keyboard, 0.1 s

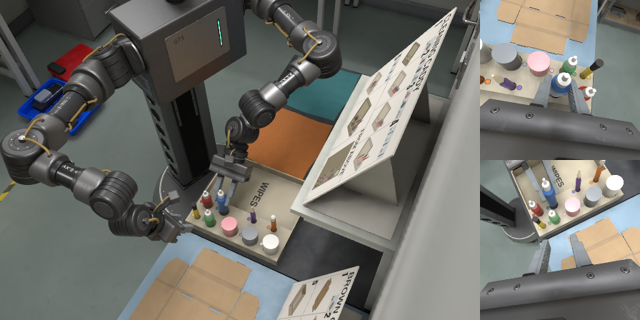R -236 1078 615, 38 83 41, 73 0 -68, 36. L -143 1156 733, -33 71 -62, -88 -1 47, 29. Base. Camera 1253, -6 80 60, 100 8 0

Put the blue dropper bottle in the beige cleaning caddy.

L> f1 x3
